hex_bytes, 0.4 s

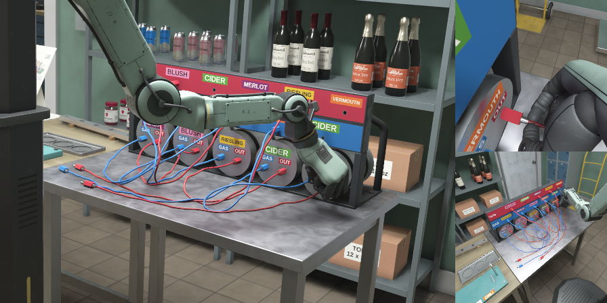R 282 513 1614, 2 85 53, 80 31 -52, 0, tips 23 45 128, 25 64 131, 8 52 86, -13 49 76. Base. Camera 558, 2 25 97, 100 -7 0

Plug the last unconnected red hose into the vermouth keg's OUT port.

8947F2829800800800FFF80383D7E080C7C97D48028027B880080E7C47FD8007FD
